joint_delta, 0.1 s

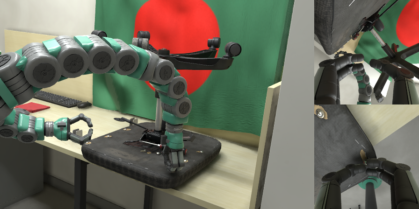R joints 15 19 13 12 -14 24 101, 647 -583 75, 1 0 -100, -68 -73 0, 0, tips 0 -10 128, 12 8 129, -12 5 129. L joints -9 17 -30 29 6 -30 -101, 681 -235 152, 58 -82 1, 58 42 70, 11, tips 0 15 130, 12 -13 131, -12 -14 131. Camera -406 -931 591, 90 36 -25, 39 -92 7

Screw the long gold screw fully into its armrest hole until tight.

R478503514496490503802500t500501501i500499501m500500500 L500500500500500500500499t500500500i500500500m500500500
